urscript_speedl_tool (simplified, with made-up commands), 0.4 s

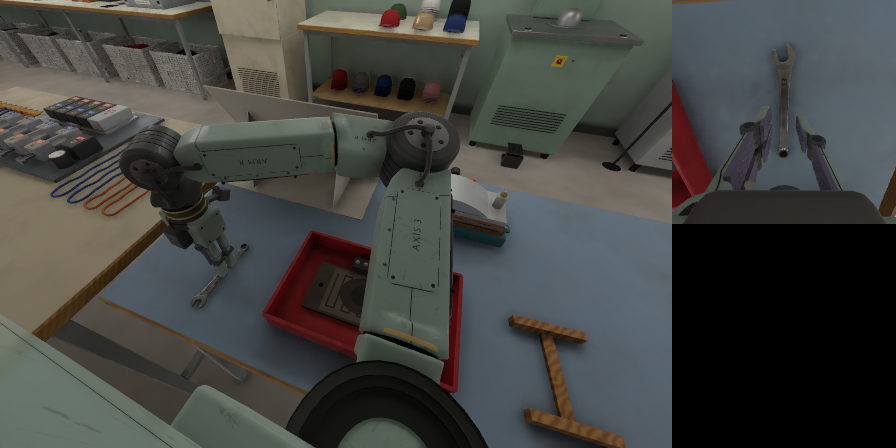R -247 447 302, -1 100 -1, -91 0 41, 31. Base. Head 24 48. Camera 1344, 0 74 67, 100 0 0

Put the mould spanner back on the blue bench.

speedl(in_tool([0.001, 0.000, -0.185, -0.01, 0.00, 0.00]), a=5)
rq_move(70)
set_base([0.000, 0.000, 0.000])
set_head([0.00, 0.00])
